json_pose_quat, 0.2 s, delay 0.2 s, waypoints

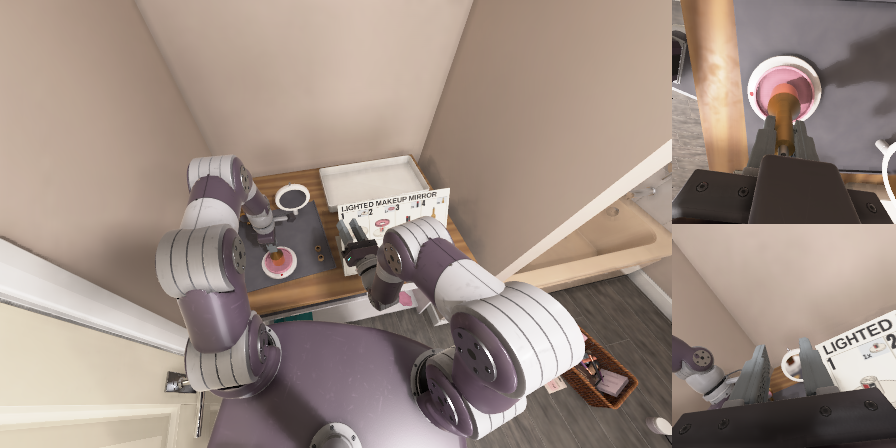R 440 32 330, 86 51 9, 50 -77 -39, 36. L 442 296 147, 0 0 -100, 96 28 0, 21. Base. Camera 15 10 929, 58 7 -81, 13 -99 0
{"right": {"position": [0.440, 0.032, 0.330], "rotation": [0.334, -0.673, -0.043, -0.659], "gripper": 0.036}, "left": {"position": [0.442, 0.296, 0.147], "rotation": [0.002, 0.599, 0.801, -0.001], "gripper": 0.021}, "base": [0.000, 0.000, 0.000]}

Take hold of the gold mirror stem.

{"right": {"position": [0.440, 0.032, 0.329]}, "left": {"position": [0.442, 0.297, 0.148], "rotation": [0.000, 0.887, 0.462, 0.004], "gripper": 0.000}}
